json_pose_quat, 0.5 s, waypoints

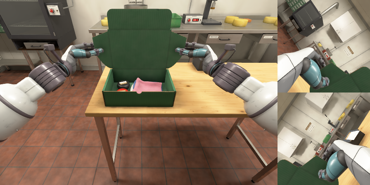R 886 -201 194, 58 82 1, 82 -58 0, 35, tips 22 30 153, 30 86 155, 6 86 155. L 886 195 191, 57 -82 0, -82 -57 0, 36, tips 22 -30 153, 30 -86 155, 6 -86 154. Base. Head 0 37. Camera 262 0 412, 80 0 -60, 0 -100 0
{"right": {"position": [0.886, -0.201, 0.194], "rotation": [0.326, -0.625, -0.325, -0.631], "gripper": 0.035, "thumb": [0.022, 0.030, 0.153], "index": [0.030, 0.086, 0.155], "middle": [0.006, 0.086, 0.155]}, "left": {"position": [0.886, 0.195, 0.191], "rotation": [0.329, 0.626, -0.327, 0.628], "gripper": 0.036, "thumb": [0.022, -0.030, 0.153], "index": [0.030, -0.086, 0.155], "middle": [0.006, -0.086, 0.154]}, "base": [0.000, 0.000, 0.000], "head": [-0.001, 0.650]}

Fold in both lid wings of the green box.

{"right": {"gripper": 0.018, "thumb": [0.022, 0.037, 0.153], "index": [0.030, 0.074, 0.155], "middle": [0.006, 0.076, 0.155]}, "left": {"gripper": 0.018, "thumb": [0.022, -0.039, 0.154], "index": [0.030, -0.076, 0.155], "middle": [0.006, -0.076, 0.154]}}
